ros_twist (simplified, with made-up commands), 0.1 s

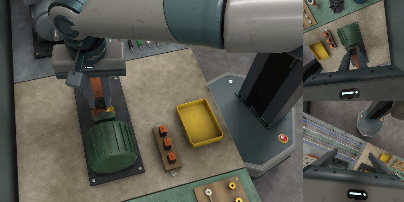R 323 -301 399, 0 0 -100, 0 100 0, 128. L 714 19 193, 0 0 -100, 89 -45 0, 24. Camera 809 380 763, -29 -45 -85, -85 52 2

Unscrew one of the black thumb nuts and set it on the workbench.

right_twist: {linear: {x: -0.004, y: 0.005, z: 0.000}, angular: {x: 0.00, y: 0.00, z: 0.00}}
right_gripper: {position: 0.128}
left_twist: {linear: {x: 0.000, y: 0.000, z: 0.000}, angular: {x: 0.00, y: -0.01, z: 1.76}}
left_gripper: {position: 0.000}
